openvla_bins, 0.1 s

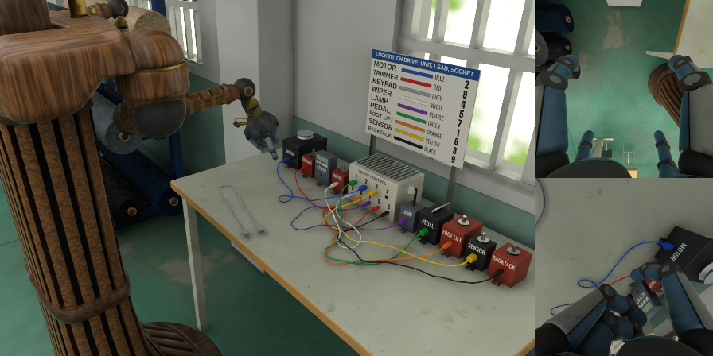R 21 -95 1758, 37 78 50, 90 -43 2, 0, tips 0 32 126, 29 0 174, -1 -29 69, -30 0 175. L -573 -405 1880, 2 89 45, 99 4 -13, 195, tips 0 110 179, 110 0 179, 0 -110 179, -110 0 179. Base. Camera 1640, -2 -89 -45

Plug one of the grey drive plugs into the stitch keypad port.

124 136 113 128 146 138 0 128 128 128 128 128 128 128 128 128 128 128 129 128 128 128 128 128 128 255 128 128 128 128 128 128 128 128 128 128 128 128 128 128 128
